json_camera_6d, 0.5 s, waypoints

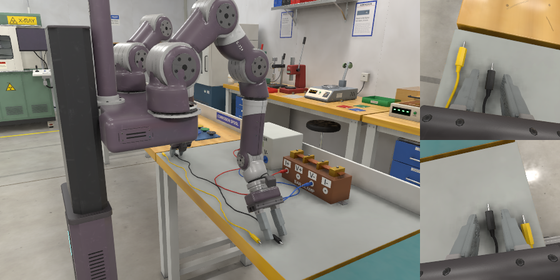R 181 260 872, 28 91 -30, -89 13 -43, 36. L -163 62 1515, -28 58 77, 89 -14 43, 36. Base. Camera 526, 0 -96 -30
{"right": {"position": [0.181, 0.260, 0.872], "rotation": [0.354, -0.390, -0.850, -0.893, 0.129, -0.430], "gripper": 0.036}, "left": {"position": [-0.163, 0.062, 1.515], "rotation": [-0.361, -0.803, 0.474, 0.889, -0.143, 0.435], "gripper": 0.036}, "base": [0.000, 0.000, 0.000]}

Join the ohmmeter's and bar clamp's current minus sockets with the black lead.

{"right": {"position": [0.182, 0.262, 0.873], "rotation": [0.355, -0.389, -0.850, -0.892, 0.133, -0.433], "gripper": 0.000}, "left": {"position": [-0.163, 0.064, 1.516], "rotation": [-0.360, -0.803, 0.475, 0.891, -0.144, 0.431], "gripper": 0.000}, "base": [0.001, 0.000, 0.000]}
